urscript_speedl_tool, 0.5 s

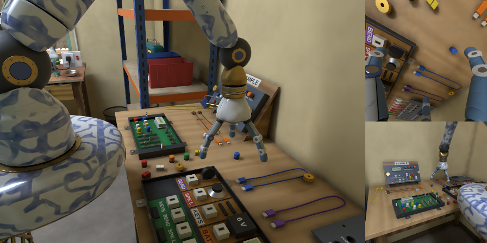R 142 343 550, 7 100 -6, 94 -5 33, 142, tips 0 -88 144, 76 43 143, -76 44 144. Base. Camera 426, 1 43 90, 100 -1 0

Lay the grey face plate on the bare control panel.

speedl(in_tool([-0.273, 0.121, 0.028, 0.00, 0.00, 0.00]), a=5)
rq_move(0)
set_thumb([0.000, 0.000, 0.000])
set_index([0.000, 0.000, 0.000])
set_middle([0.000, 0.000, 0.000])
set_base([0.000, 0.000, 0.000])
